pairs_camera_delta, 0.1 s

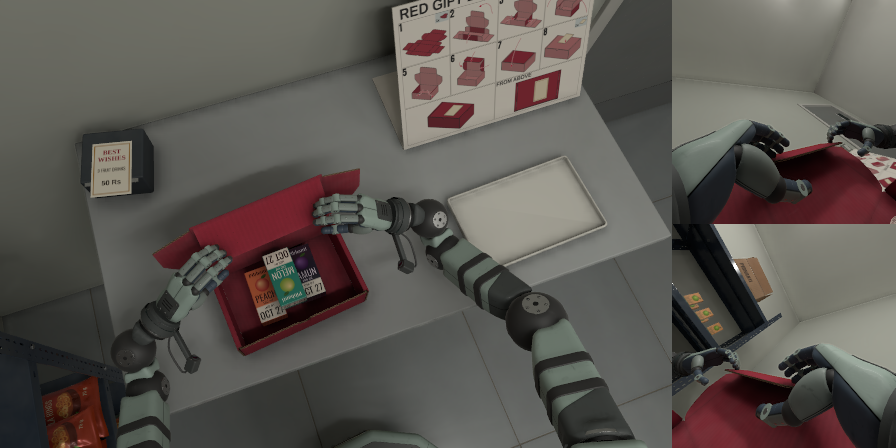R -21 1 919, -98 16 13, -18 -30 -94, 51, tips 13 8 104, 18 71 105, 4 71 105, -10 70 102. L -182 70 893, 68 -57 45, -20 45 87, 50, tips 13 -8 104, 18 -70 105, 4 -70 105, -10 -72 102. Base. Camera 1038, 2 -35 -93

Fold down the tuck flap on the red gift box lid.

R: position x=-1 y=+1 z=+0 grip=-1 thumb thumb_x=+0 thumb_y=+0 thumb_z=+0 index index_x=+0 index_y=+0 index_z=+0 middle middle_x=+0 middle_y=+0 middle_z=+0 ring ring_x=+0 ring_y=-2 ring_z=+0 | L: position x=-1 y=+0 z=+2 rotation rx=-0.7 ry=+0.4 rz=-0.2 grip=+1 thumb thumb_x=+0 thumb_y=+0 thumb_z=+0 index index_x=+0 index_y=-1 index_z=+0 middle middle_x=+0 middle_y=+0 middle_z=+0 ring ring_x=+0 ring_y=+8 ring_z=+0 | base forward=+0 left=+0 turn_left=+0.0
